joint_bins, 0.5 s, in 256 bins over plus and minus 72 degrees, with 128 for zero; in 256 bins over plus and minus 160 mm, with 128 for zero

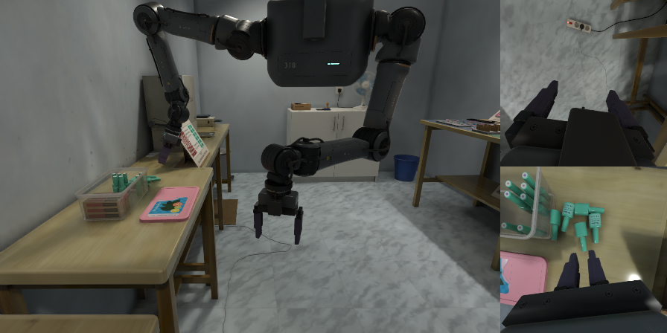R joints -31 112 -78 121 36 -29 -41, 72 -610 92, 24 -32 -91, -80 -60 0, 20. L joints 8 -6 -38 87 -4 -96 42, 390 -38 14, 0 0 -100, 0 -100 0, 94. Torso joints 440. Base. Camera 1043 107 408, -91 -30 -29, -31 95 -1

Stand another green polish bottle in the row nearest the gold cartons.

130 114 136 114 116 128 129 55 128 128 128 128 128 128 128 255 128 128 128 128
